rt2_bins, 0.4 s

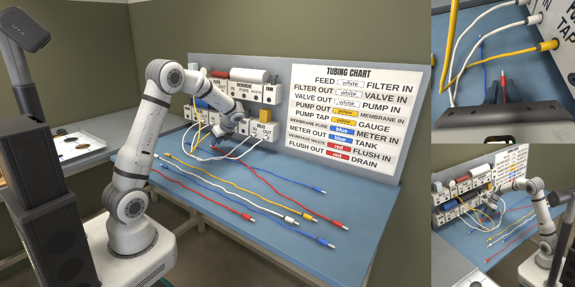R 594 94 40, 10 59 -80, 99 -16 0, 22. Camera -255 -664 531, 68 61 -40, 66 -75 -2

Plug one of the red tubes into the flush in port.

0 128 130 128 128 128 128 203
